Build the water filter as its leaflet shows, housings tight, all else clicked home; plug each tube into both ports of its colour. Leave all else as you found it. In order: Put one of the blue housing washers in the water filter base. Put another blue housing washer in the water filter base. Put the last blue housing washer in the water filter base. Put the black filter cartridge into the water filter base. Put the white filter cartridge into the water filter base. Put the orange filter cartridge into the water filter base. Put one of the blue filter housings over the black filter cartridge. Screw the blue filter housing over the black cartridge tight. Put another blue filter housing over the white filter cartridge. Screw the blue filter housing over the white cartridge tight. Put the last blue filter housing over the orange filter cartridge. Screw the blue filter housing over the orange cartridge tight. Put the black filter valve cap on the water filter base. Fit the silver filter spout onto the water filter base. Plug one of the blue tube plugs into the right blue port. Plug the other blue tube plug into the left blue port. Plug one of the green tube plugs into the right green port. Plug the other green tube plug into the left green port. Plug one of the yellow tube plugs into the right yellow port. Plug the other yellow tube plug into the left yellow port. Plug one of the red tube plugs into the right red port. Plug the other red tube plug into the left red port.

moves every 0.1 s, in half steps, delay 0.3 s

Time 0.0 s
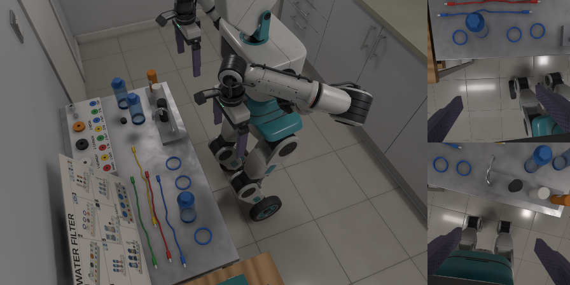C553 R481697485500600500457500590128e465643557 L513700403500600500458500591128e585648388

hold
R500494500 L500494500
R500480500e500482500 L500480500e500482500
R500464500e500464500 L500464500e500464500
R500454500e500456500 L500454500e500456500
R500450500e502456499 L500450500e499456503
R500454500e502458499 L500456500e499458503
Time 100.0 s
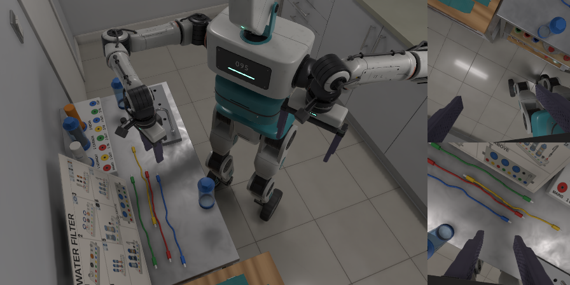C553 R455727406500600500431500572052e424669476 L562684383500600500418500557128e631632407

R575504465499446498500e545496450
R575506463500446500500
R575506463500446500500
R574504464499446498500
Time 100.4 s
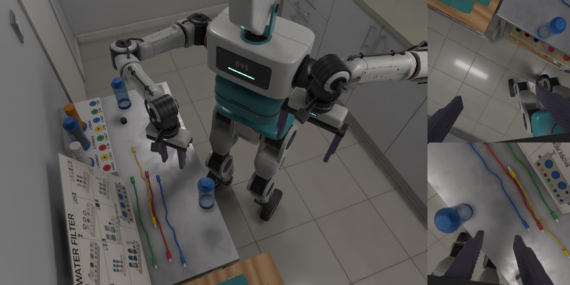C553 R471728399500600500407500537052e433670464 L562684383500600500418500557128e631632407

R574504464497444499500
R569506467498448501500
R543504479500468500500
hold
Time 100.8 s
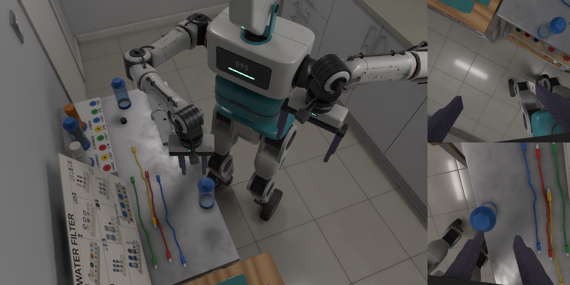C553 R488729390500600501400500496052e445671453 L562684383500600500418500557128e631632407

hold
hold
R500524500498498501500
R498546501498496501500e489516504
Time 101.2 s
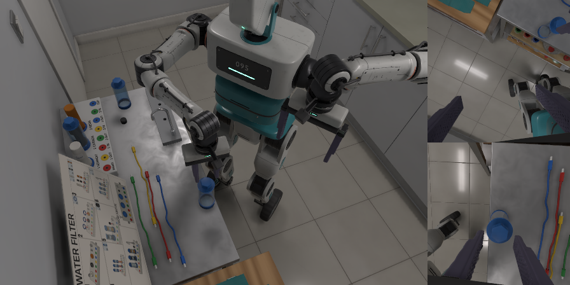C553 R495730387500600501403500476052e453671448 L562684383500600500418500557128e631632407

R497552499
R497544499
R500530500
R500516500
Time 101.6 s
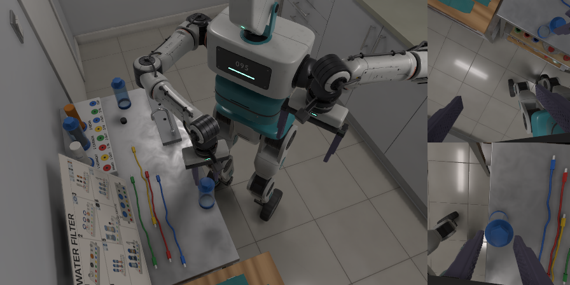C553 R495736387500600500403499475052e452673448 L562684383500600500418500557128e632632407

hold
hold
R500500500500500500460
R500500500500500500460
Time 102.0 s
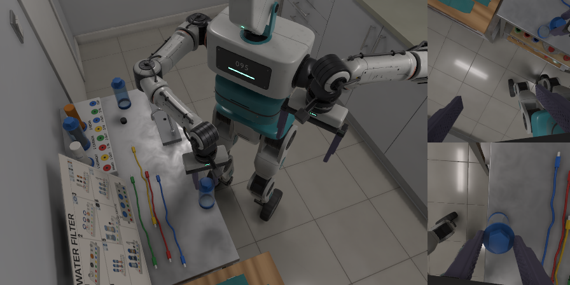C553 R495742387500600500403500475052e452677448 L562684383500600500418500557128e632632407

R500500500500500500460
hold
hold
R500498500500500500462
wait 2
R500500500
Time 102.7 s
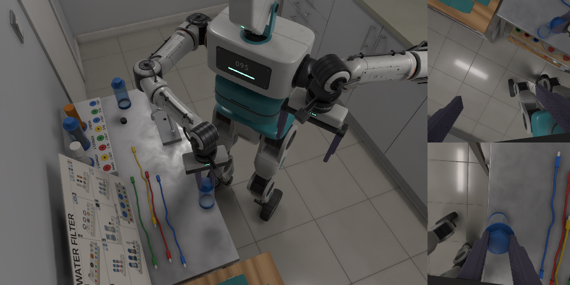C553 R495742387500600500403500475032e451677448 L562684383500600500418500557128e632632407

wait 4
R484474505
R463450512500498500500
R436444521499496498500
R413454530502496499500
R401458533502496499500e442478551
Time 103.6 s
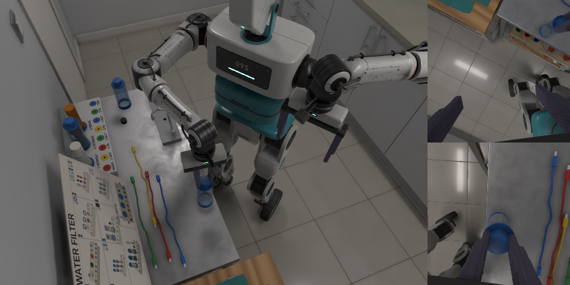C553 R493738387500600499403499474032e451676449 L562684383500600500418500557128e632632407

R400462531500496500500e445478553
R399462534501496502500e452486552
R399462534501496502500e458488550
R401462533501496502500e464484549
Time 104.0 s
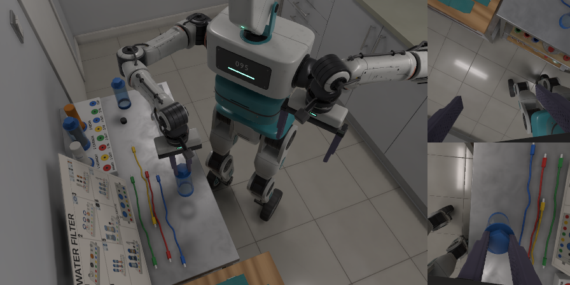C553 R473728394501600499404500471032e439671458 L562684383500600500418500557128e632632407

R401462533500496500500e467486547
R401464533500496500500e470490548
R398462532501496502500e477488544
R400462531501496502500e483486538
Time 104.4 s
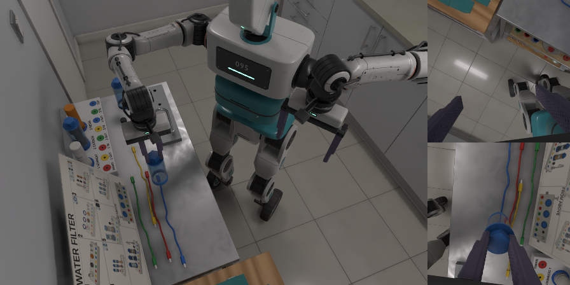C553 R451720401500600500405500468032e429668470 L562684383500600500418500557128e632632407

R401462533
R401462533501496502500e491478533
R401462533e496472525
R400462531498496501500e498476517
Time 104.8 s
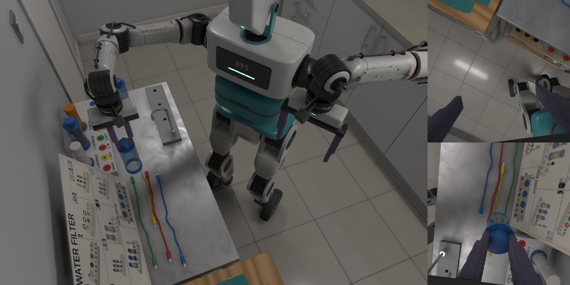C553 R429711408501600500406500465032e423666479 L562684383500600500418500557128e632632407

R398464532498496501500e502480508
R399466534501496502500
R401470533501496502500
R405486528499496503500
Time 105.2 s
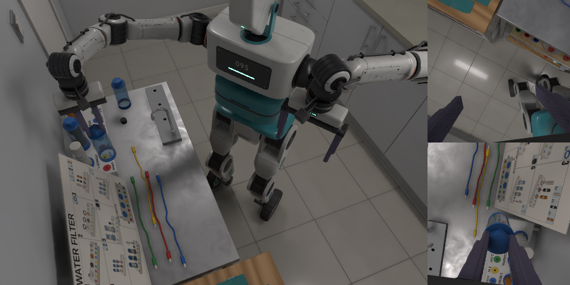C553 R407703415501600499407501463032e422661485 L562684383500600500418500557128e632632407

R413504526499494503500
R443510517
R478504506
hold
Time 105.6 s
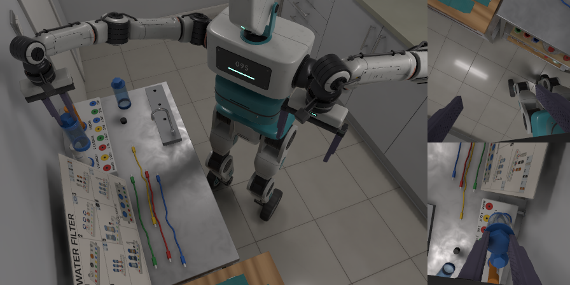C553 R385698423501600499408501460032e425658481 L562684383500600500418500557128e631632407

R502498496501500502500
R501500497
hold
R500502500
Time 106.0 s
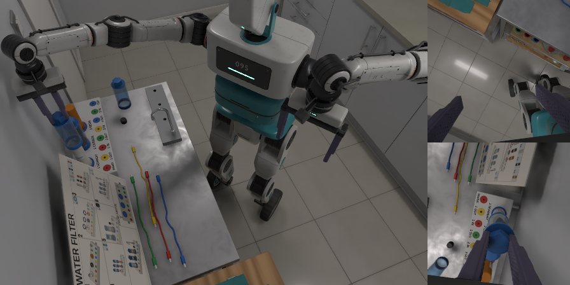C553 R380699424500600499409500459032e427658477 L562684383500600500418500557128e631632407

R500528500500498500500
R500562500500494500500
R500580500500492500500
R500582500499492498500e473536537
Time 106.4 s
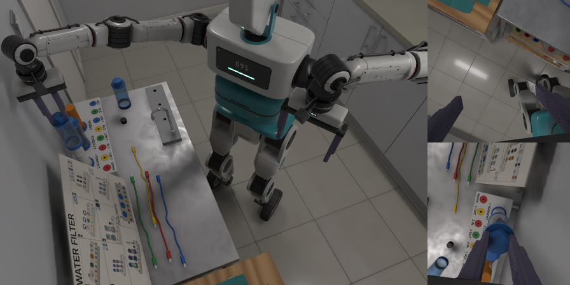C553 R380700424500600500409500458032e427658477 L562684383500600500418500557128e631632407

R502580499499492498500
R500578500500494500500
R500552500500496500500
R500518500
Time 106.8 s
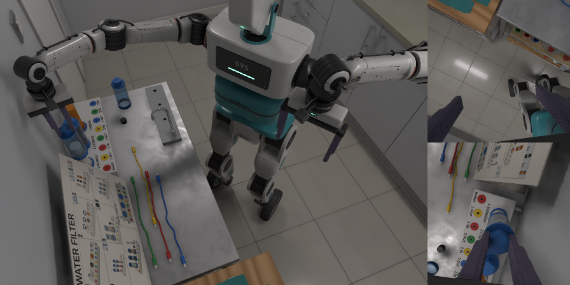C553 R380717424500600500412500453032e420666485 L562684383500600500418500557128e632632407

hold
hold
hold
hold
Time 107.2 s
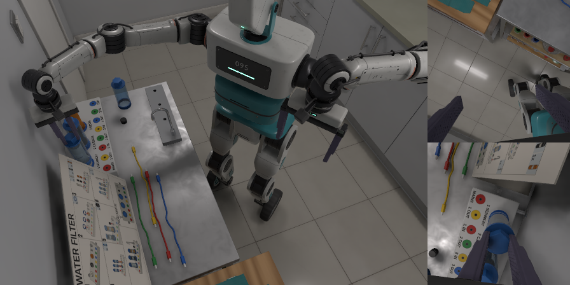C553 R380727424500600500413500451032e418671488 L562684383500600500418500557128e632632407

R500508500
R499516498
R497520499
R500518500500506500500
R501510502500544500500
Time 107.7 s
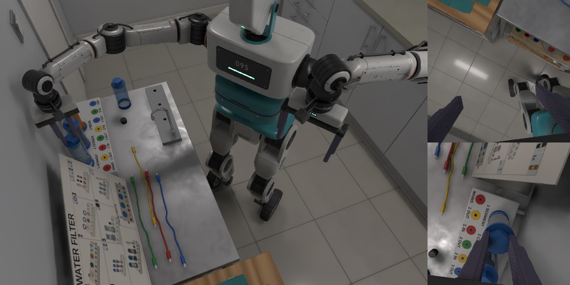C553 R380728424500600500413500451032e418672488 L562684383500600500418500557128e632632407

R497504499500586500500
R497504499500604500500e501498502
R498504501500608500500
R497504499500608500500
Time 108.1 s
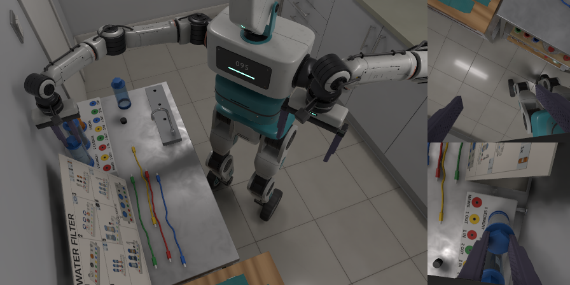C553 R380730424500600500404500472032e418673488 L562684383500600500418500557128e632632407

R497502499500606500500e501500502
R497502499500606500500
R497502499500608500500
R498502501500608500500e500494500
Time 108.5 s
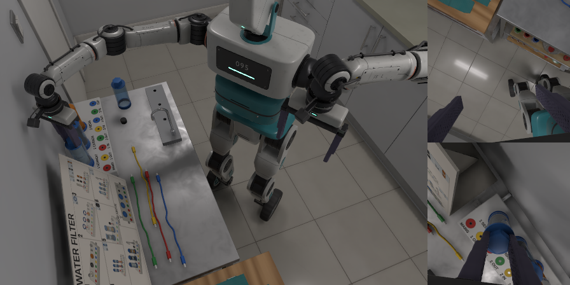C553 R380730424500600500414500551032e418673488 L562684383500600500418500557128e632632407

R498502501500608500500
R497502499500608500500
R497502499500606500500
R497500499500606500500
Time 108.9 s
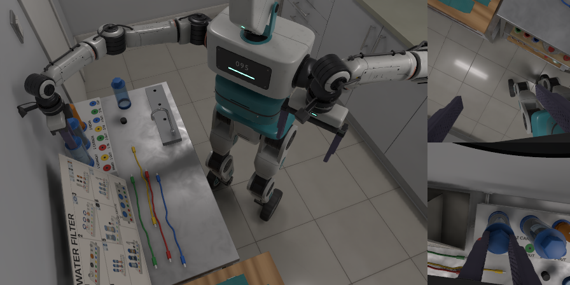C553 R380731424500600500478500597032e418673488 L562684383500600500418500557128e632632407

R499500498500608500500e502494503
R498500501500608500500
R498500501500608500500
R497500499500606500500
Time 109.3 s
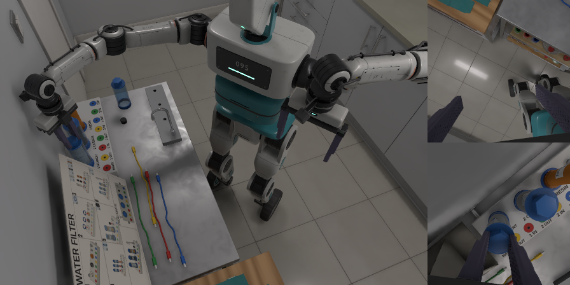C553 R380731424500600500555500583032e418673488 L562684383500600500418500557128e632632407

R497500499500600500500
R499498498500562500500
R500498500500522500500e501490502
hold
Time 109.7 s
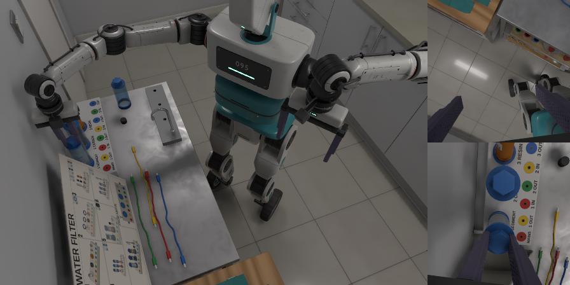C553 R380731424500600500598500518032e418673488 L562684383500600500418500557128e632632407

hold
R497500499500500500512
hold
hold
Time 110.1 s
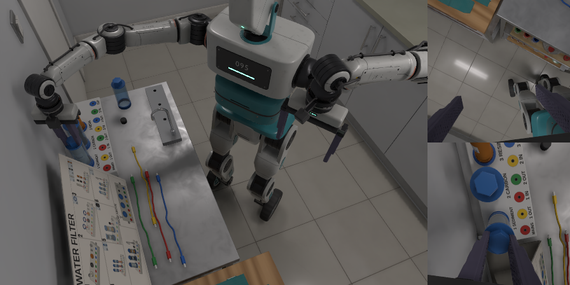C553 R380731424500600500600500499032e418672488 L562684383500600500418500557128e632632407

hold
hold
R502500499
R503500501500492500500
R503500501500456500500
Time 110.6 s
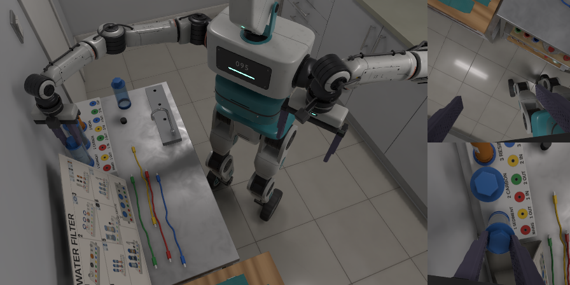C553 R380731424500600500600500499044e418672488 L562684383500600500418500557128e632632407

R501500502500416500500
R501500502500400500500
R500500500500398500500
R500500500500398500500
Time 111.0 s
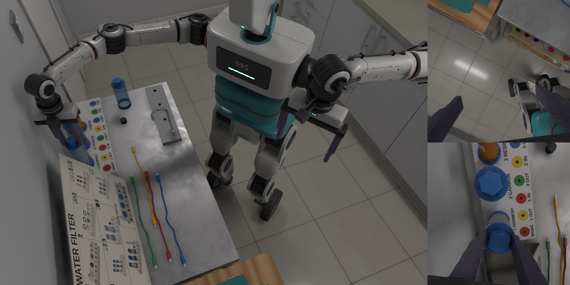C553 R380731424500600500599500513044e418672488 L562684383500600500418500557128e632632407

R500500500500396500500e500496500
R498500501500396500500
R500500500500398500500
R500500500500398500500
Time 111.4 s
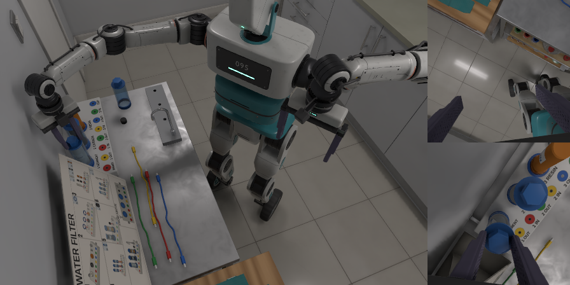C553 R380731424500600500562500578044e418673488 L562684383500600500418500557128e632632407

R500500500500396500500e501496497
R500500500500396500500
R500500500501398502500
R500500500501398502500
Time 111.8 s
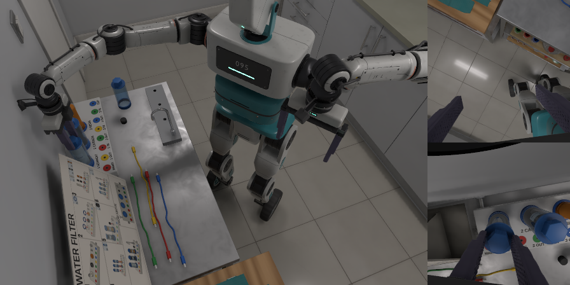C553 R380731424500600500488500599044e418673489 L562684383500600500418500557128e632632407

R500500500500396500500
R500500500500396500500e500496500
R500500500500404500500
R500500500500442500500
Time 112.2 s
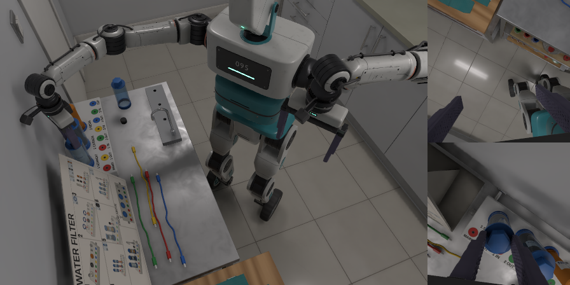C553 R380731424500600500421500562044e418673488 L562684383500600500418500557128e632632407

R500500500500480500500
hold
R500500500500500500460
R500500500500502500460
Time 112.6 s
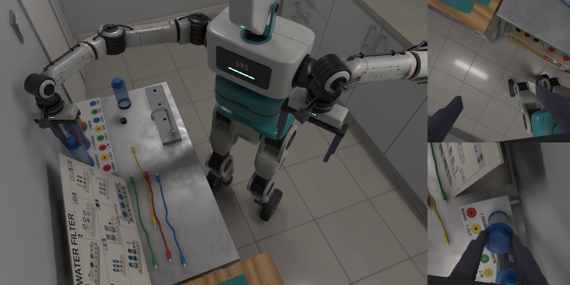C553 R380731424500600500400500502044e418673488 L562684383500600500418500557128e632632407

R500500500500502500460
R500500500500500500460
hold
hold
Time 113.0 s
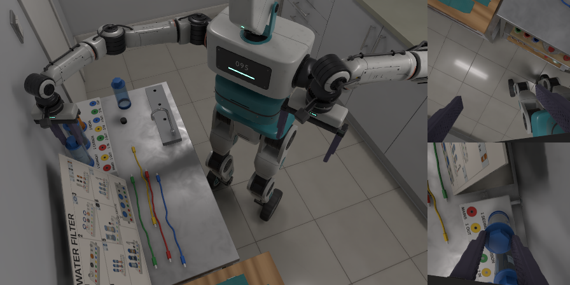C553 R380731424500600500400500501040e418673488 L562684383500600500418500557128e632632407

R500500500500508500500
R500500500500544500500
R500502500500582500500
R500502500500600500500
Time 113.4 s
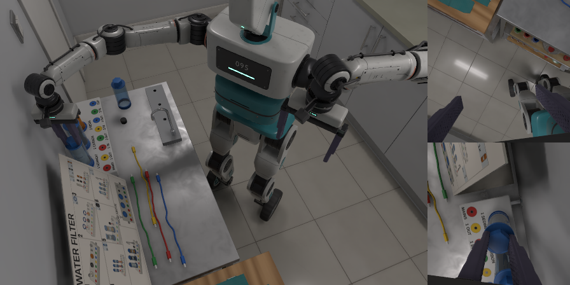C553 R380731424500600500400500501032e418673488 L562684383500600500418500557128e632632407

R500502500500602500500e500494500
R500502500500602500500
R498502501500604500500
R498502501500604500500
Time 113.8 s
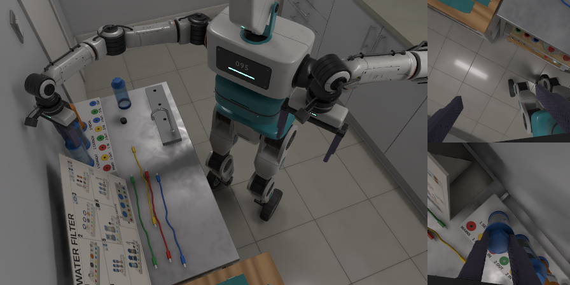C553 R380731424500600500419500559032e418674488 L562684383500600500418500557128e632632407

R498502501500604500500
R498502501500602500500e500494500
R498502501500602500500
R498502501500604500500
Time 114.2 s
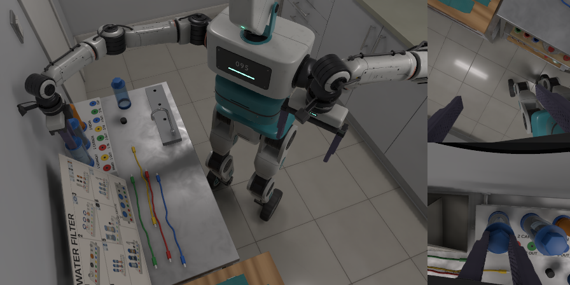C553 R380731424500600500484500599032e418673489 L562684383500600500418500557128e632632407

R498502501500604500500
R498502501500604500500
R498500501500604500500e502494503
R498500501500602500500
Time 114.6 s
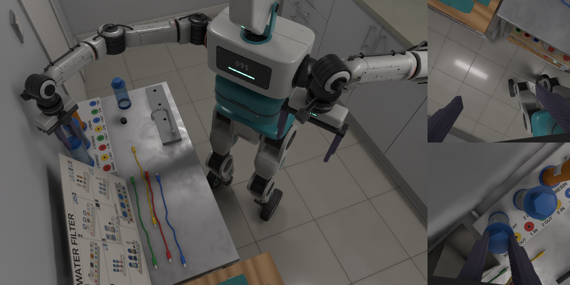C553 R380731424500600500559500581032e418673488 L562684383500600500418500557128e632632407

R498500501500596500500
R498500501500560500500
hold
R499500503500504500500
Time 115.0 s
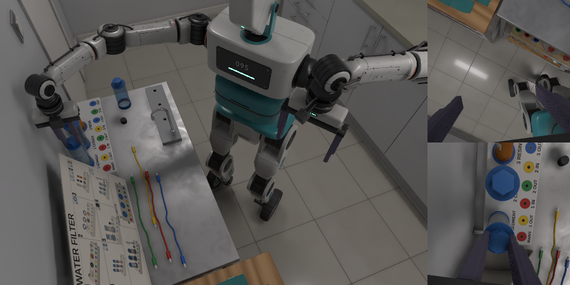C553 R380731424500600500599500517032e418672488 L562684383500600500418500557128e632632407

hold
hold
R498500501500498500512
hold
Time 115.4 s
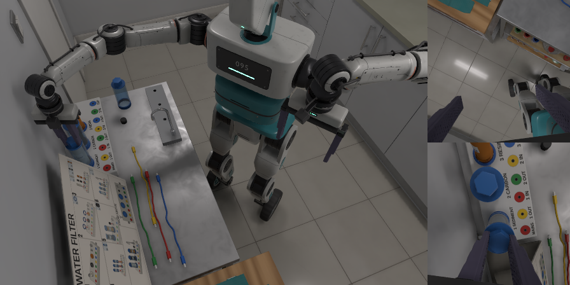C553 R380731424500600500600500499032e418673488 L562684383500600500418500557128e632632407

hold
hold
R502500499500492500500
R502500499500456500500
R502500499500418500500
